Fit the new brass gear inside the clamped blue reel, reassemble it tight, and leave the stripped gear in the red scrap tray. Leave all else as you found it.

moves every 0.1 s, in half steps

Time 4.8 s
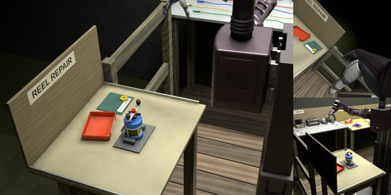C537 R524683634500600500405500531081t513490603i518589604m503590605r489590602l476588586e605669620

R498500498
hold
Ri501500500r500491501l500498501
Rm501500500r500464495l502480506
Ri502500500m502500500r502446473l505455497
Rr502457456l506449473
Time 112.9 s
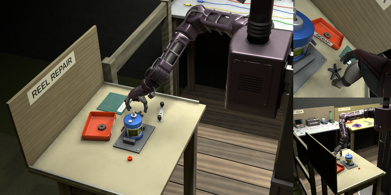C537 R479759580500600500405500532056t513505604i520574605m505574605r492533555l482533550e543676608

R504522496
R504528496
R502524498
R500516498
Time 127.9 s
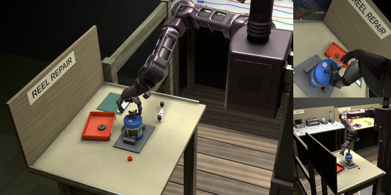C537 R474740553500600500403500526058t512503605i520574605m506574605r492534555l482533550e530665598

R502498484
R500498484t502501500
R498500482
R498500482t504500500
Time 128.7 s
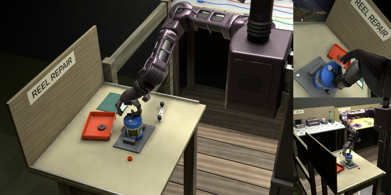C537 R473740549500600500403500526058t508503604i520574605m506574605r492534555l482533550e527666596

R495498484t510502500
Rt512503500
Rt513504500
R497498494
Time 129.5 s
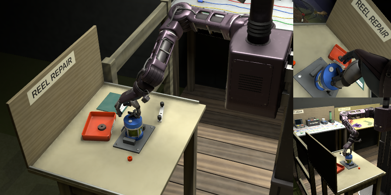C537 R473740548500600500403500526057t515504605i520574605m506574605r492534555l482533550e526667595

R508486499t501503500i500491500m500492500
R508470499t498501500i500488500m500488500e505474508
R506458503500502500500t496500500i500488500m500488500
R513460515500506500500t497505500i500500499m500499500
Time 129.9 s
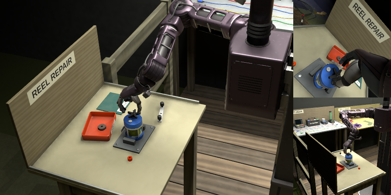C537 R474734548500600500404500526044t513505605i520562605m506563606r492534555l482533550e527663596

R523468532500512500500t499501500i500501500m500501500
R541482554500516500500t500511500i500498500m500497500
R555492573502520500500t500501500i500500501m500498500e557490549
R564498586502524500500t500506500i500497500m499495499r500500499l500500499e572494556
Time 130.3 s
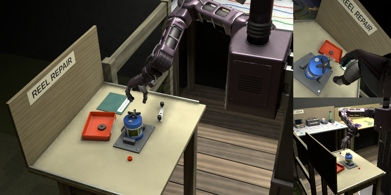C537 R483731561500600500407500538038t513512605i520563606m506562606r492534555l482533550e536660604

R567500592500526500500t500505500i500497500m500498500r500499500l501500500e581498555
R567500592500526500500m500498500r500500501e589496554
R567504592500526500500t500505500r500500501
R564516586500526498500t500504499i500497499m500498499r500500499
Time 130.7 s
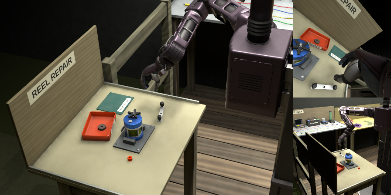C537 R496732580499600500416500554029t513518605i520559605m505560605r492534556l483533550e553659615

R557536577502528498500t499502500i501500500m499500500r500500499
R542558558502526500500i500501500m500501500
R528576538502524500500m500501500e510538503
R516590519500522500500e483546492
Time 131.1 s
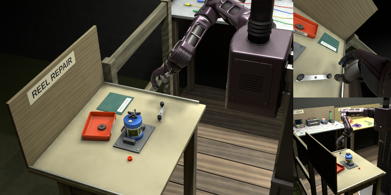C537 R504744591500600500426500568028t512519605i520560605m505560605r492534555l483533550e562666618

R507588507500520500500
R502566502500514500500
R500540498502508500500
R500516498
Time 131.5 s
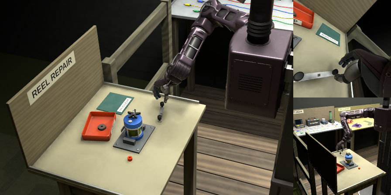C537 R504756592500600500433500574028t512519605i520560605m505560605r492534555l483533550e558674616

R500504496
hold
hold
R502504498
R504512498
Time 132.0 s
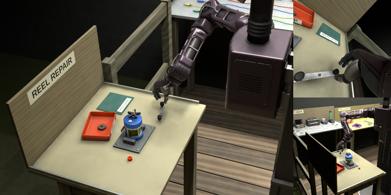C537 R504757592500600500433500574028t512519605i520560605m505560605r492534555l483533550e558675616

R504520498
R502522498
R500520498
R500516498
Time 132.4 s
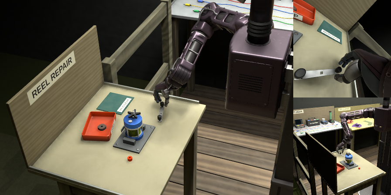C537 R505761592500600500433500574028t512519605i520560605m505560605r492534555l483533550e557677615

R500510498
hold
hold
Rt500506499i500496500m500496500
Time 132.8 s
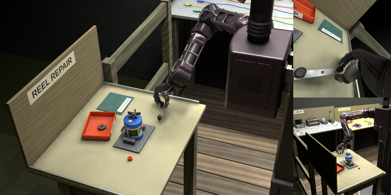C537 R505763592500600500433500574028t512519605i520560605m505560605r492534555l483533550e557678615

hold
Rt500506500i500496500m500496500
Ri500495500m500496500
Rt500503500m500496500
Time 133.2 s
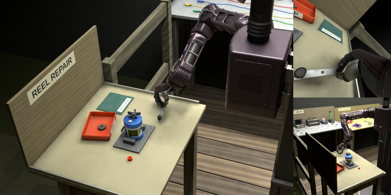C537 R505763592500600500433500574016t512525605i520554605m505554605r492534555l483533550e557678615

Rt500504500i500495500m500496500
Rt500505500i500495500m500496500
Rt500499500i500499500m500496500
Rm500495500
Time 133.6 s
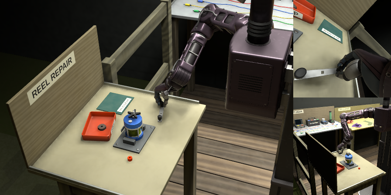C537 R505762592500600500433500574012t512526605i520551606m505551605r492534555l483533550e557678615

Rt501506499i500497499m500499500
Rt501513497i499494499m500499499r500500499l500500499
Rr500500497l500500498
Ri499493498m500497498
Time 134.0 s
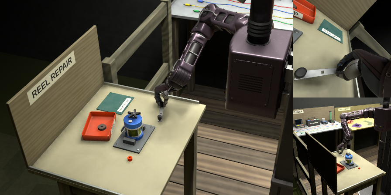C537 R505762592500600500433500574010t512528605i520551606m505550605r492534553l482533549e557678615

Rt501511496i499492497m500495497l501500498
Rr500500498l501500498
Rt502512496r500500498
Rm499496499r500500498l500500498
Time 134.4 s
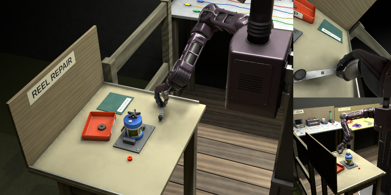C537 R505763592500600500433500574009t512528604i521550606m506549604r492534551l483533547e557678615

Rr500500498l500500498
Rr500500498
Rt502513496r500501498l500500498
hold
Ri498492497l500501499
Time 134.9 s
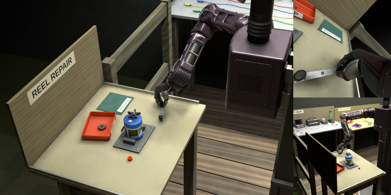C537 R505763592500600500433500574009t512529604i521551606m505549605r492534548l482533544e557678615

R500494498
R500484498500502500500i498491497r499501499
R500462498e505474508
R502438498500504500500e509464509
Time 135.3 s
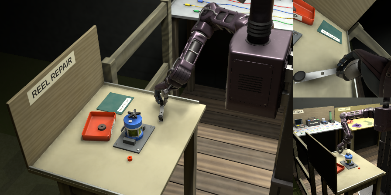C537 R505761592500600500433500574008t512529604i521551606m505549605r492535548l482534544e557676615

R502414498500508500500e513452511
R500398496500510500500t503513496r500501499l500501499e517444512
R495392490500510500500t503515495i497490496e511440509
R488396483500510500500i497489496
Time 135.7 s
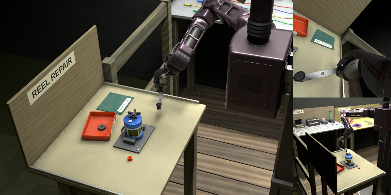C537 R504741591500600500438500578008t512529604i521551606m505548604r491536547l482535543e560666617

R477408468500512500500e452404478
R465428451500512498500e420394457
R454448436500514498500e404408439
R442470419500514498500e394436424
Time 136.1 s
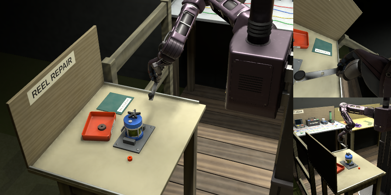C537 R498725583500600500445500583008t512529604i520551606m504548604r491536547l482535543e547648610

R437486411500512500500e391450404
R435494410500512500500e397452391
R444498419500510500500e418458393
R456500434500508500500e442476415
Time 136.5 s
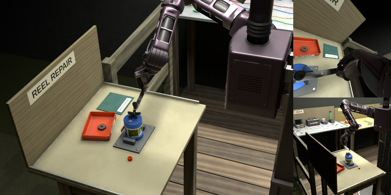C537 R486724566500600500452500588008t512529604i520551606m504548604r491536547l482535543e527638589

R470506455e463498447
R484516475500502502500
R495522490
R500520498
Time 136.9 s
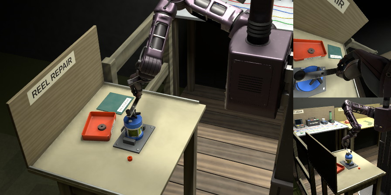C537 R482726560500600500454500589008t512529604i520551606m504548604r491536547l482535543e521640582

R500512498
hold
hold
hold
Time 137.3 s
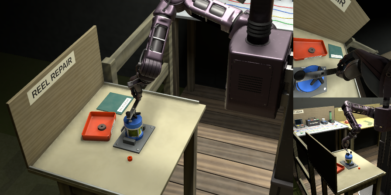C537 R482729560500600500454500589008t512529604i520551606m504548604r491536547l482535543e521641582

R501500494498504500500
R501500490498506500500
R499504492
R499506494
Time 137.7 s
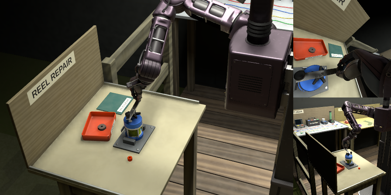C537 R482729559500600499456501590008t512529604i520551606m504548604r491536547l482535543e520642581

R500506498
hold
hold
hold
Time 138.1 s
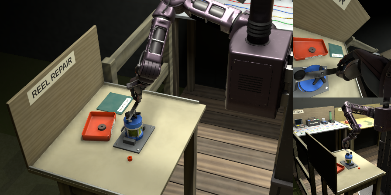C537 R481730559500600499456500590008t512529604i520551606m504548604r491536547l482535543e520642581

R502496498502502500500
hold
R502500498
R502504498
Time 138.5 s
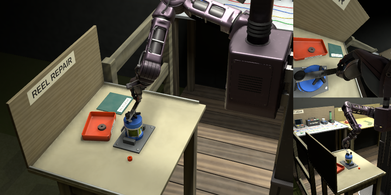C537 R482730559500600500457500590008t512529604i520551606m504548604r491536547l482535543e520642581

R502504498
Rt502515495i497488495m501498499
hold
hold
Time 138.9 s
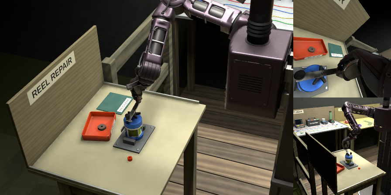C537 R482730559500600500457500590008t512528605i519551605m505548604r491536547l482535543e519643581

R500504496
R500508496
R500512496
R500512498
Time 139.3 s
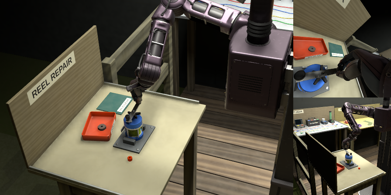C537 R481732559500600500457500590009t512529604i519551605m505549604r491536547l482535543e519644581

R502512496
R502512496
hold
R499504494
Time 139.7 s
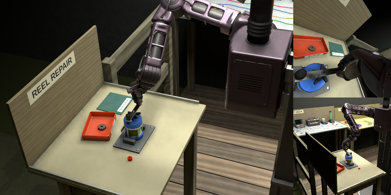C537 R482734559500600500457500590009t511529604i519551605m505550605r491536547l482535543e518646581

hold
hold
hold
Rt502507498i499494498m500498499
R499498494t500499500i500499500m500499500
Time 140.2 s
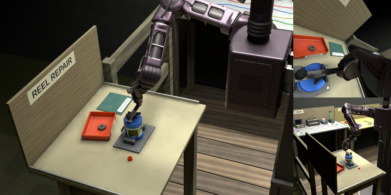C537 R482734559500600500457500590010t511529604i519552605m505551605r491536547l482535543e518646580

Rt500498500i500502500m500502500
R499494494t500496500i500504500m500504500
R500486496t501490500i500508500m500509500r500500501l500500501e504484500
R500474496t501491500i500508500m500509500r500497503l501498502e506476499
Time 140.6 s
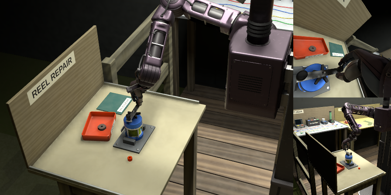C537 R481733559500600500457500590023t511522604i519558606m505558605r491536547l482535543e519645580

R499464490500496500500t501494500i500503500m500506500r500498505l500498504e508470497
R498458478500492500500m500501500r500499503l500499503
R492468455500484500500r500500502l500500502
R488484433500478500500m500498500r500500502l500501503
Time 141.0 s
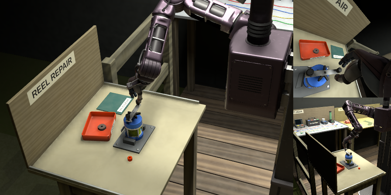C537 R480726553500600500450500587029t512519604i519560606m505560605r491534551l481533547e519640578

R482496411500472500500m500499500
R478498396500468500500r500500502l500500501e470504435
R477500388500466500500r500500502l501500501e470516437
R480502389500466500500e474540456
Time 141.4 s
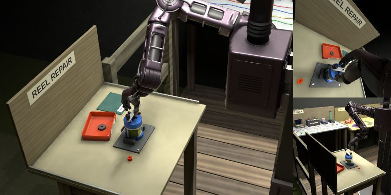C537 R476726533500600500432500574028t512519604i519560606m505560605r492534554l482534549e514641567

R481510401500466500500r500500502e477558472
R482522417500466500500l500499501e479564474
R486542441498468500500e484570483
R492564459498470500500e492582501
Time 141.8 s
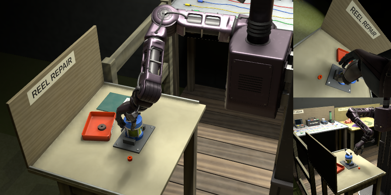C537 R473732518501600500418501557028t512519604i519560606m505560605r492534556l482533550e510653562

R498586478498470502500
R501600494500470502500e510612525
R502600500500470500500e521620534
R502592502500474500500e522600524
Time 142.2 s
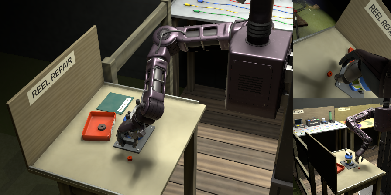C537 R473751516501600500408501538028t512519604i519560606m505560605r492534556l482533550e511674565

R502568502500482502500e515556509
R502544500500488502500
R502522498
hold
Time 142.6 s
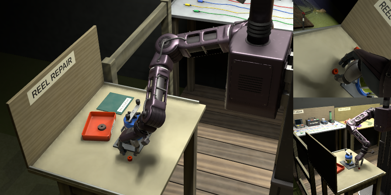C537 R473759516500600500405500531028t512519604i519560606m505560605r492534556l482533550e513682566

hold
hold
R502510500
R500522500
R500528500
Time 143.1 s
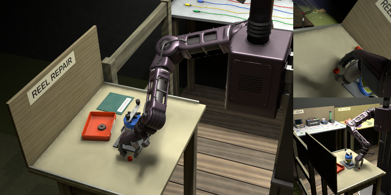C537 R473762516500600500405500531028t512519604i519560606m505560605r492534556l482533550e514684566

R500526498
R502516498e506520499
hold
R502500500
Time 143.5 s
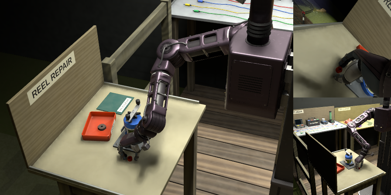C537 R473765516500600500405500531028t512519604i519560606m505560605r492534556l482533550e515688565

Rt501505500i501494500m500495500
hold
Ri500494500m500495500
Rt500504500i500493500m500495500
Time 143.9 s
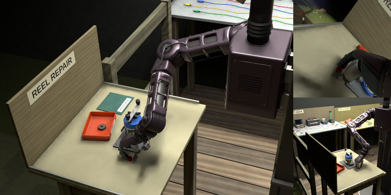C537 R473765516500600500405500531018t513523604i520553606m505554605r492534556l482533550e515688565

Rt500504500i500494500m500495500
Ri500493499m500495500
Rt500499500i500498499m500495500
Rt500503499i499497499m500499499
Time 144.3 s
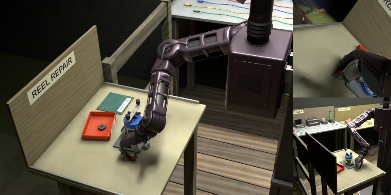C537 R473765516500600500405500531013t512523605i521549605m505549606r492534556l482533550e515688565

Rt501509498i499496499m500498499r500500499l501500499
R500502498t501511497m500499498r500500497l501500498
Rt501508498m500498499
Rl500500498
